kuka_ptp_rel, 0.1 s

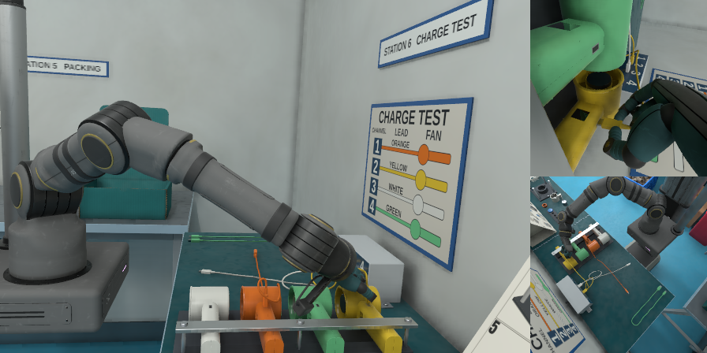R joints 52 59 31 68 45 53 -168, 630 -177 73, 78 0 -63, 5 100 5, 1, tips 13 29 90, 15 49 92, 6 38 53. Torso joints 445. Base. Camera 345 -799 356, 15 98 -14, 99 -14 5

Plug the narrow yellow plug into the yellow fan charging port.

PTP_REL {A1 -0.76, A2 1.34, A3 -0.27, A4 -2.69, A5 -0.95, A6 2.29, A7 0.34}
GRIP(0.0)
